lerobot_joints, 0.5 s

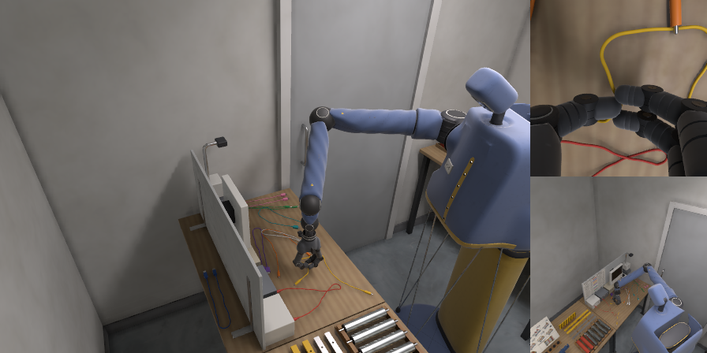R joints 93 17 -121 97 -59 -1 -30, 727 -8 46, 0 2 -100, -94 -34 -1, 0, tips 0 -9 159, 15 5 160, -15 5 161. Torso joints 804. Base. Camera 956 1217 1389, -3 -83 -56, -100 6 -3
{"j1.pos": 93.1, "j2.pos": 16.8, "j3.pos": -120.6, "j4.pos": 96.9, "j5.pos": -59.4, "j6.pos": -0.8, "j7.pos": -30.4, "grip.pos": 0, "thumb_x.pos": 0.0, "thumb_y.pos": -8.8, "thumb_z.pos": 159.1, "index_x.pos": 15.2, "index_y.pos": 5.2, "index_z.pos": 159.9, "middle_x.pos": -15.2, "middle_y.pos": 4.6, "middle_z.pos": 160.7, "t1.pos": 803.6, "forward.pos": 0.0, "left.pos": 0.0, "turn_left.pos": 0.0}

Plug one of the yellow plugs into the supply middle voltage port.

{"j1.pos": 98.1, "j2.pos": 15.2, "j3.pos": -117.5, "j4.pos": 105.3, "j5.pos": -63.1, "j6.pos": 0.9, "j7.pos": -23.7, "grip.pos": 0, "thumb_x.pos": 0.0, "thumb_y.pos": -1.1, "thumb_z.pos": 154.4, "index_x.pos": 15.2, "index_y.pos": -0.1, "index_z.pos": 156.7, "middle_x.pos": -15.2, "middle_y.pos": -2.4, "middle_z.pos": 156.8, "t1.pos": 799.0, "forward.pos": 0.0, "left.pos": 0.0, "turn_left.pos": 0.0}
